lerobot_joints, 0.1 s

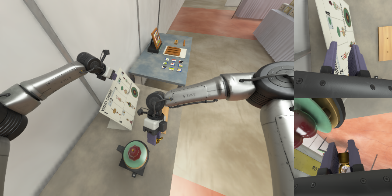R joints 108 24 -117 111 -37 71 18, 348 -47 302, -64 12 -76, 53 -65 -55, 21. L joints 97 30 -97 71 -88 56 9, 725 161 353, 46 -30 -84, -54 -84 0, 25. Torso joints 408. Base. Camera 234 -7 750, 60 -6 -79, -9 -100 0
{"right_j1.pos": 107.9, "right_j2.pos": 23.6, "right_j3.pos": -117.4, "right_j4.pos": 110.7, "right_j5.pos": -37.4, "right_j6.pos": 70.8, "right_j7.pos": 17.6, "right_grip.pos": 22, "left_j1.pos": 97.0, "left_j2.pos": 30.4, "left_j3.pos": -97.4, "left_j4.pos": 70.8, "left_j5.pos": -87.7, "left_j6.pos": 55.6, "left_j7.pos": 8.7, "left_grip.pos": 26, "t1.pos": 407.9, "forward.pos": 0.0, "left.pos": 0.0, "turn_left.pos": 0.0}

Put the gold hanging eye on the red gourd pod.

{"right_j1.pos": 109.8, "right_j2.pos": 23.1, "right_j3.pos": -118.9, "right_j4.pos": 111.1, "right_j5.pos": -32.8, "right_j6.pos": 67.9, "right_j7.pos": 25.0, "right_grip.pos": 13, "left_j1.pos": 97.1, "left_j2.pos": 30.4, "left_j3.pos": -97.4, "left_j4.pos": 70.8, "left_j5.pos": -87.6, "left_j6.pos": 55.6, "left_j7.pos": 8.6, "left_grip.pos": 26, "t1.pos": 407.4, "forward.pos": 0.0, "left.pos": 0.0, "turn_left.pos": 0.0}
